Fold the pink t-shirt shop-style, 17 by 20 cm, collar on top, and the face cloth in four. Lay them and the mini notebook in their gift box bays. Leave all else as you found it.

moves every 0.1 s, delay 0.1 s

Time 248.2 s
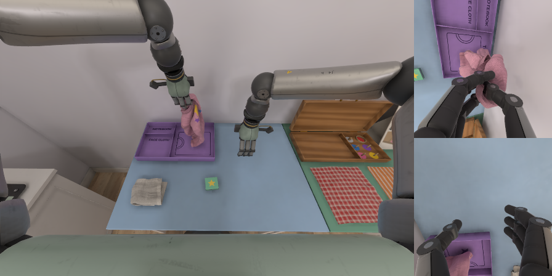C552 R547630342500600500500500400079t500451645i523548647m500548647r477548646e606530307 L483582367507594534499466594000t500504644i523511640m500487649r477506643e417502302 E500552

L516461489504501497500e506477486
L517462489504501497500
L517461489504500497500
L517462489504500497500
L517462489504500497500e510480486
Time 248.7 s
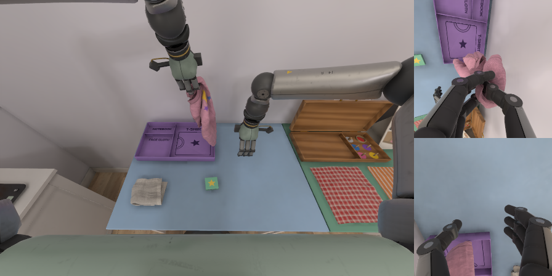C552 R547630342500600500500500400079t500451645i523548647m500548647r477548646e606530307 L492564362512591541498459591000t500503644i523511640m500487650r477506643e419493297 E500552

L517465489503501497500e511477482
L515469490503501498500e510482486
L512475492503500498500
L508482494
L504490497501500499500
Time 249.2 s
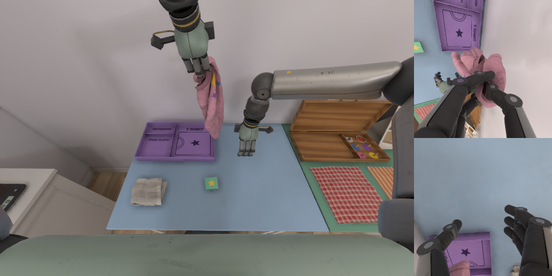C552 R547630342500600500500500400079t500451645i523548647m500548647r477548646e605530307 L501546357516587546496454589000t500503644i523511640m500487650r477506643e424483289 E500552

hold
L499499499
hold
hold
hold
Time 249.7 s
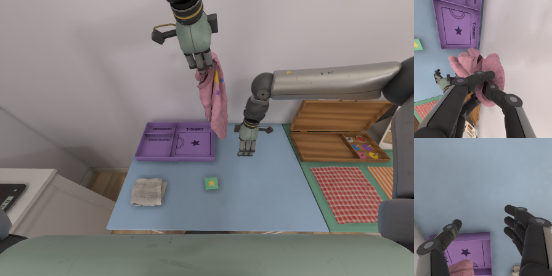C552 R547630342500600500500500400079t500451645i523548647m500548647r477548646e606530307 L502544357517587547496453588000t500503644i523511640m500487650r477506643e424483288 E500552

hold
hold
hold
hold
hold
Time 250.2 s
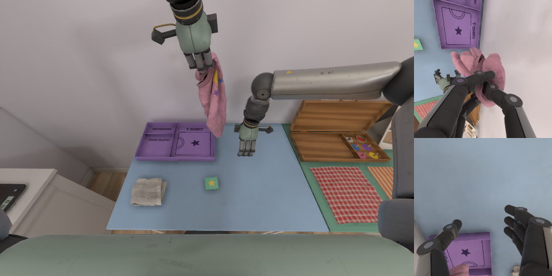C552 R547630342500600500500500400079t500451645i523548647m500548647r477548646e605530307 L502544357517587547496453588000t500503644i523511640m500487650r477506643e424483288 E500552

hold
hold
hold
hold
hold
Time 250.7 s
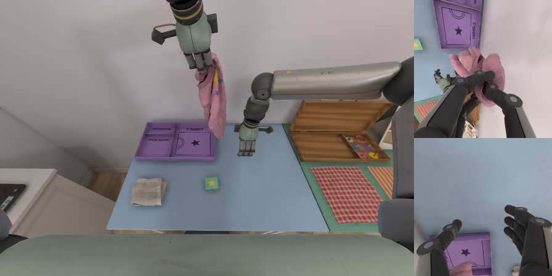C552 R547630342500600500500500400079t500451645i523548647m500548647r477548646e605530307 L502544357517587547496453588000t500503644i523511640m500487650r477506643e424483289 E500552

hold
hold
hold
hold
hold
